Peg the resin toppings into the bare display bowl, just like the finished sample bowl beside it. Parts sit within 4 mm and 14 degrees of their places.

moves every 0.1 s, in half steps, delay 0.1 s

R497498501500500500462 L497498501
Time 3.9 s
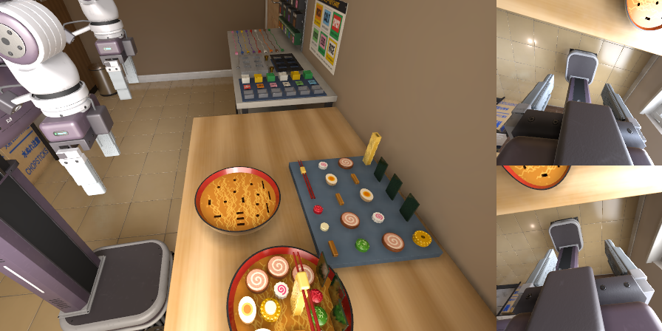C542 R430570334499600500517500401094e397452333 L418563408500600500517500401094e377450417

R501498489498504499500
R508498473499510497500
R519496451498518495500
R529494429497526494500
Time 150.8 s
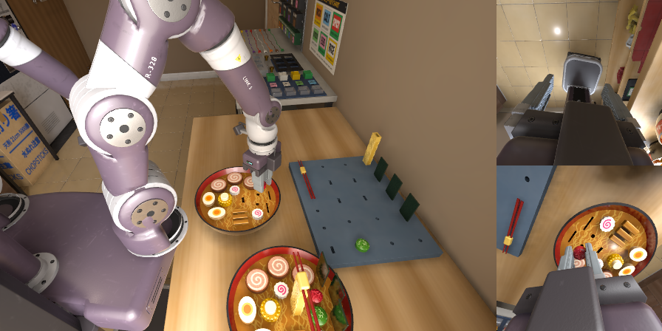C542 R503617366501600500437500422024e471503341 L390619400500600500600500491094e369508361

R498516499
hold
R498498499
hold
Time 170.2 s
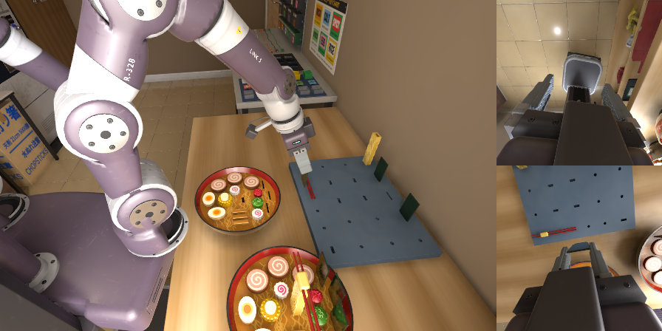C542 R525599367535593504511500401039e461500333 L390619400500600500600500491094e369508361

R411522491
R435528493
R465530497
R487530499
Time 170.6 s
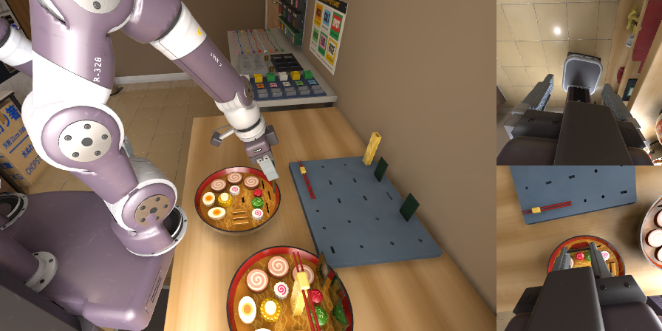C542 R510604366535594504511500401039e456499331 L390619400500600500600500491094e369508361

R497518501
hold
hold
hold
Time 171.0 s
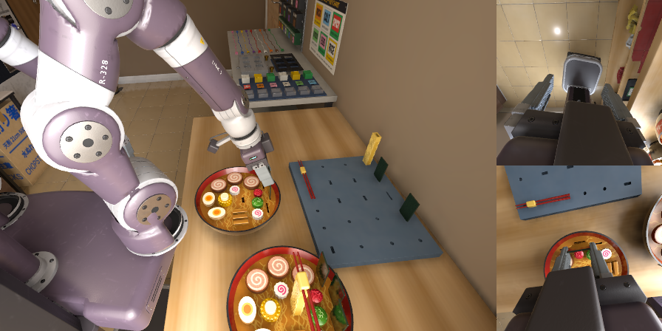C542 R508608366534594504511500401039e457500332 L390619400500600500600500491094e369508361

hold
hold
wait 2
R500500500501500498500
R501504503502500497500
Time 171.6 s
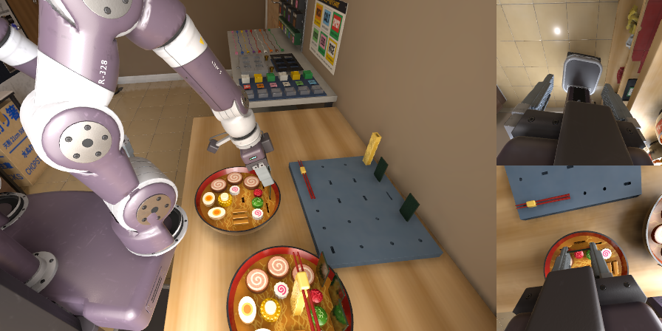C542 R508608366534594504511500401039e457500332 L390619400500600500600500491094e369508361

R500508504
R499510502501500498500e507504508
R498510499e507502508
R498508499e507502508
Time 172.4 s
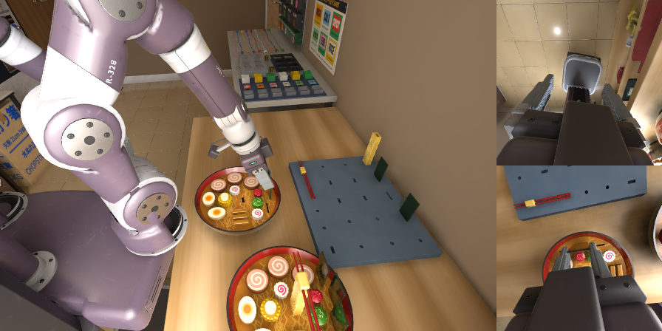C542 R508612366536593505511501401039e460501335 L390619400500600500600500491094e369508361

R498508499e505504507
Re503502504
hold
hold
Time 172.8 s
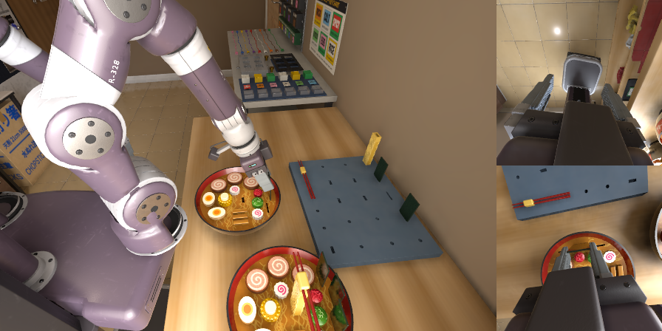C542 R508613366536593505511501401039e461502336 L390619400500600500600500491094e369508361

R500498500500500500500
hold
hold
hold
R498500499500500500510
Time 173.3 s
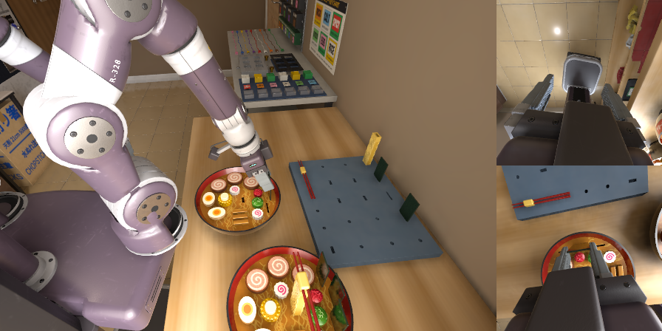C542 R508613366536593505511501401039e461502336 L390619400500600500600500491094e369508361

R498498499500500500507
hold
R498486499
R498470499
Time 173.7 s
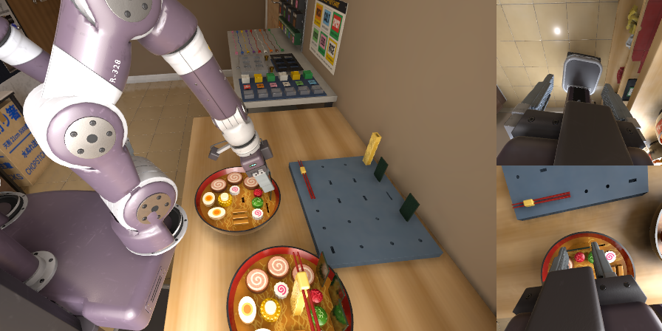C542 R508613366536593505511501401046e461502336 L390619400500600500600500491094e369508361

R501452498
R503440499
R524444507e494478490 Le500502500
R551458515500500500510
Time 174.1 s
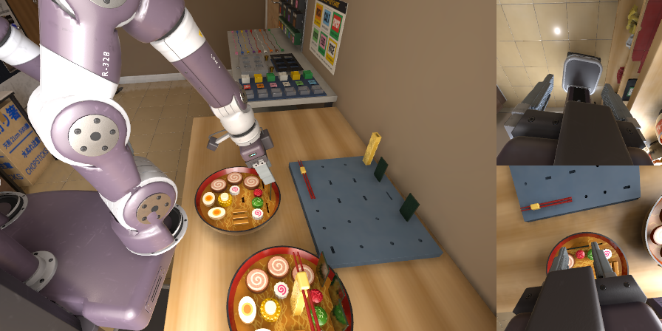C542 R509602367536593505511501401046e457496331 L390619400500600500600500491094e369508361

R577474523
R591486526499500497500
R597492527
R600498526500500496500
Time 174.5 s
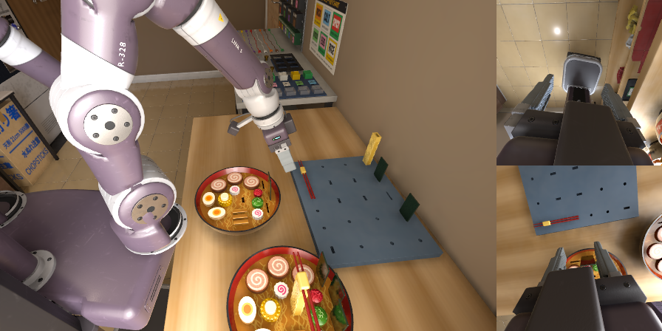C542 R527597372536593505511501401056e468497338 L390619400500600500600500491094e369508361

R599502528
R597504527500500496500
R597508527501500494500
R597510527
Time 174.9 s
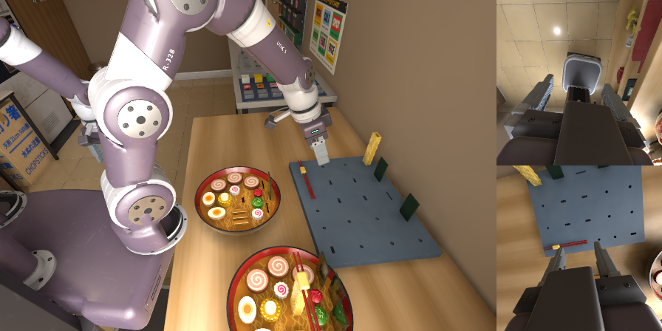C542 R549599379538593504511500401056e483504346 L390619400500600500600500491094e369508361

R597512527500500496500
R597512527500500496500
R596516529501500494500
R596518529
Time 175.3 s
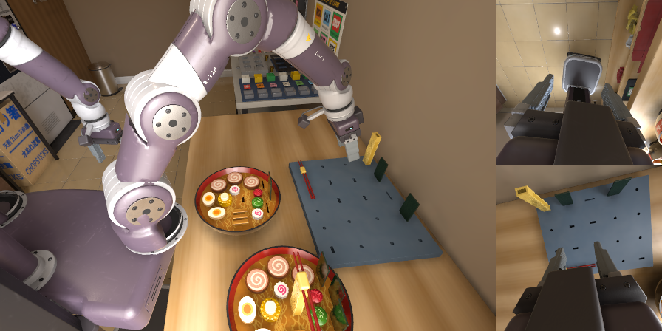C542 R568601384539592504511500401056e494513351 L390619400500600500600500491094e369508361

R594520528500500496500
R591524526500500496500
R576530520501500494500
R556532515
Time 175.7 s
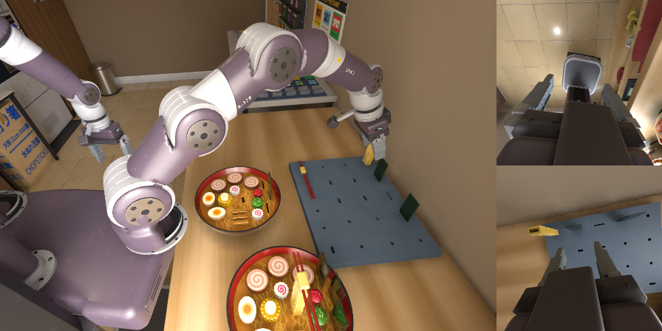C542 R589607391540592504511500401056e508530356 L390619401500600500600500491094e369508361

R530530508
R510526503
R500516500
hold
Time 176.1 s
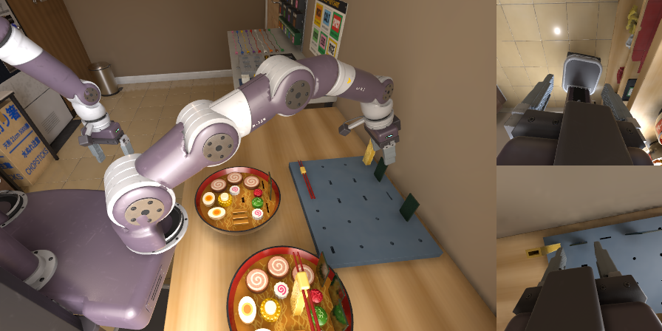C542 R597614393542591505511500401056e514541359 L390619401500600500600500491094e369508361

hold
hold
hold
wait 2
R500508500e502520501 Le496510491
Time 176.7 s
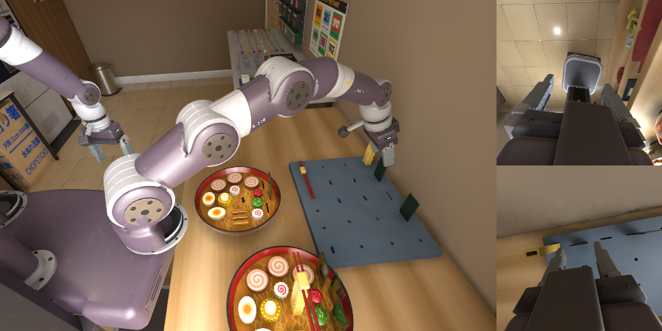C542 R597615393542590505511500401056e514542359 L390619401500600500600500491094e369508361

R502522501
R500534500 L498498499
R498536499
R497532498
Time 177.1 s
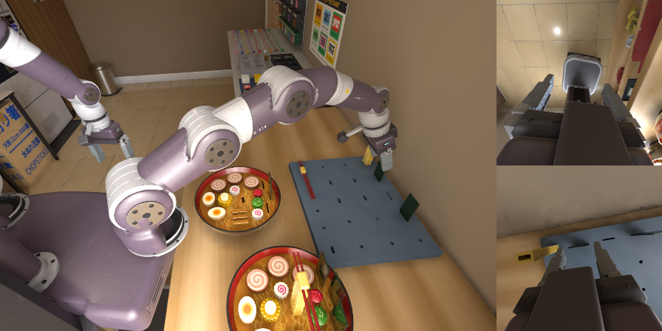C542 R597621393542591505511500401056e515546359 L390619401500600500600500491094e369509360

R498518499
R498506499
hold
hold
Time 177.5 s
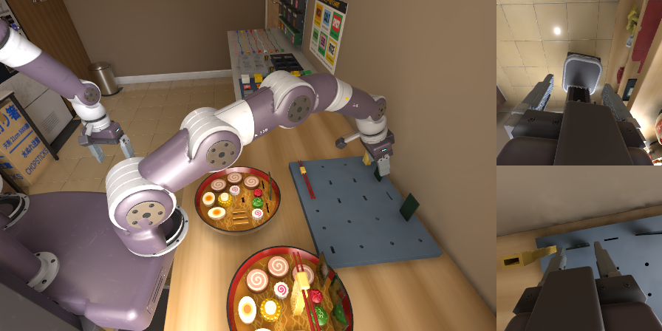C542 R597625394542591505511500401056e516548360 L390619401500600500600500491094e369509360

R497496498500500500460
R497496496500500500460
R499496497500500500460
R498498499500500500490
R498494499500500500490
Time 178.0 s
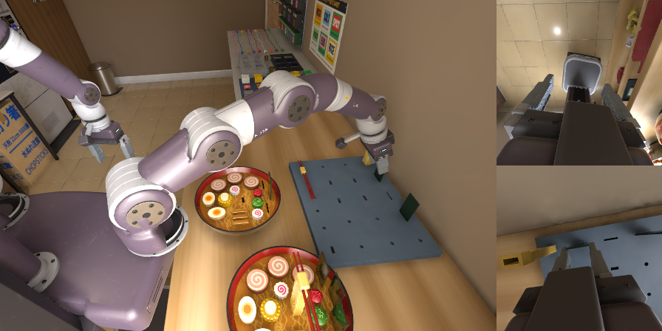C542 R597625393542591505511500401039e516548360 L390619401500600500600500491094e369509360

R497478498500500500490
R495460497
R486440497
R473426494
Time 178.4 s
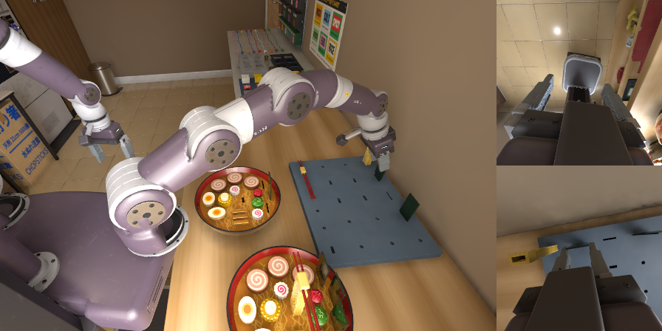C542 R597619393542591505511500401039e514543359 L390619401500600500600500491094e369509360

R449426489500500500500
R424434485
R409442483
R403450480
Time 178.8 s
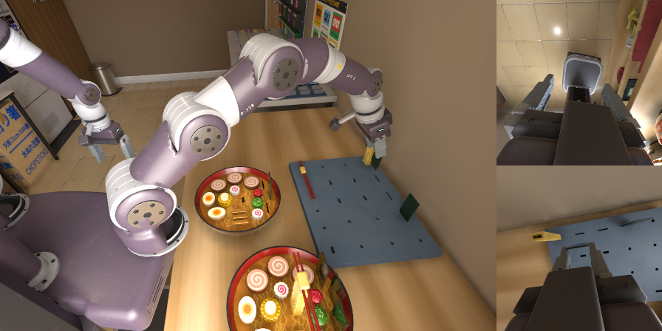C542 R587606392543590505511500401039e506529356 L390619401500600500600500491094e369509360

R401460481
R401464481
R399466480
R396468481
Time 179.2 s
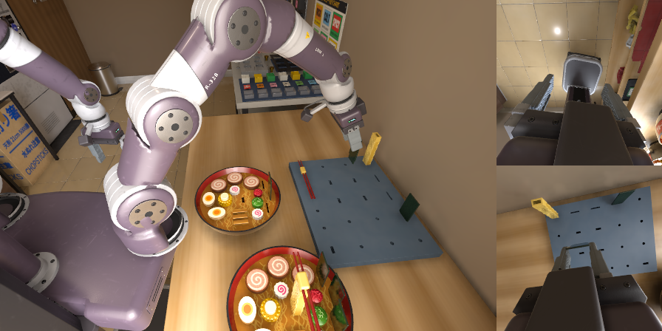C542 R566597388543590505511500401039e490512351 L390619401500600500600500491094e369509360

R396472481
R398474482
R398476482
R396478481
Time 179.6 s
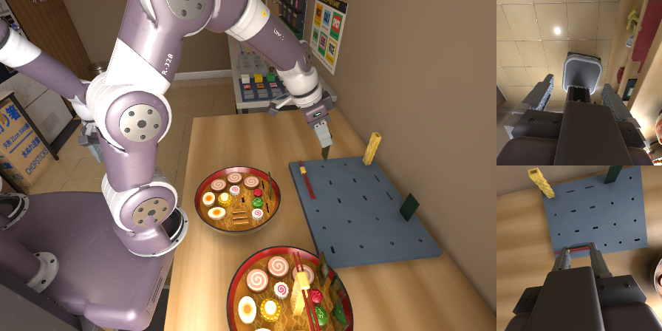C542 R544590384543590505511500401039e473502343 L390619401500600500600500491094e369509360

R394480480
R394482480
R393484481
R400488483e451484452 Le500502500
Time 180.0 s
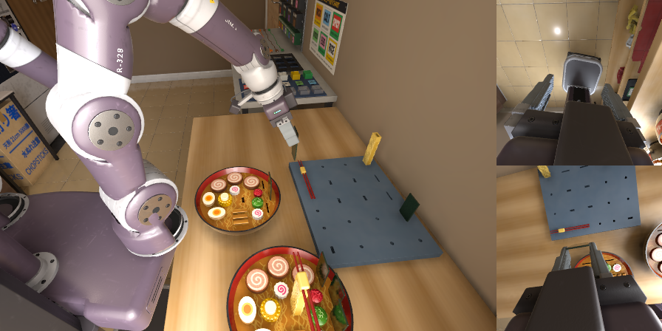C542 R521586380543590505511500401039e457497333 L390619400500600500600500491094e369509360

R419500484
R442516488
R471546495
R493570501500502500500
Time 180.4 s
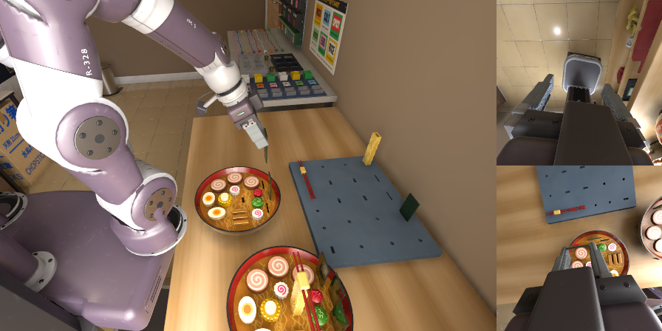C542 R504586376543590505511500401039e450495325 L390619400500600500600500491094e369509360

R499582502
R500580500
R498562499
R498540499
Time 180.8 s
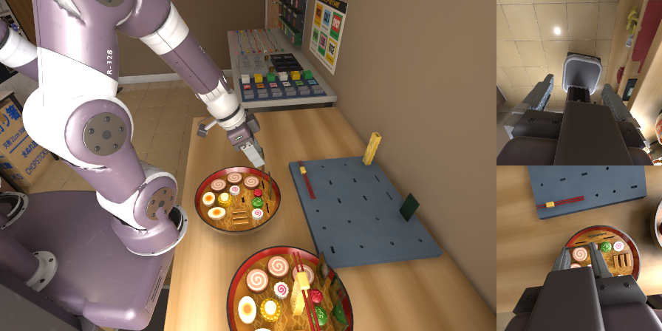C542 R503603376543590504510499401039e455499335 L390619401500600500600500491094e369509360

R497518498
R498504499
hold
hold
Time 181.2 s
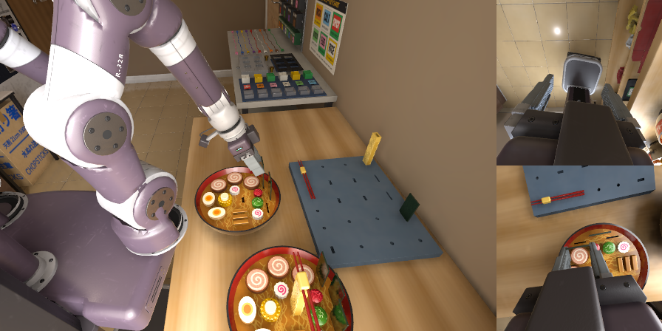C542 R503609376542590504510500401039e457501338 L390619400500600500600500491094e369509360

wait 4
R498500499
R499504502502500497500
R501506503500500496500
R500508500e505504512
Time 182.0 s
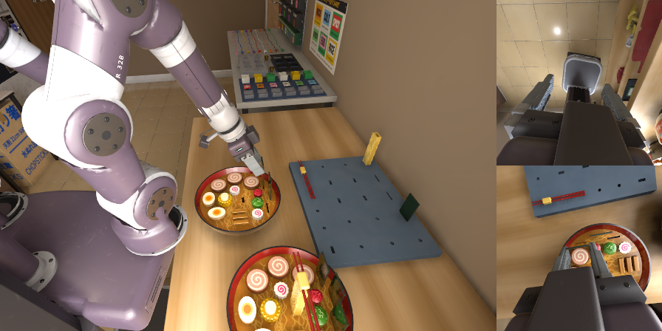C542 R503609377544590505510500401039e457501338 L390619400500600500600500491094e369509360

R499510497e507502513
R499510497e505502512
R498510499e504504509
R498508499e504504509
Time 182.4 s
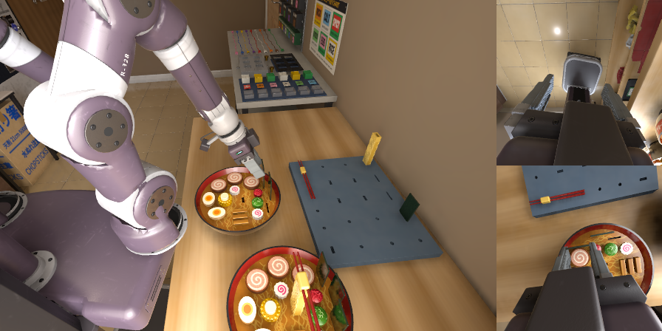C542 R503612377544590504510500401039e459502341 L390619401500600500600500491094e369509360

R498508499e504504509
R498508499e504504509
R500506500e502504505
Re501502503
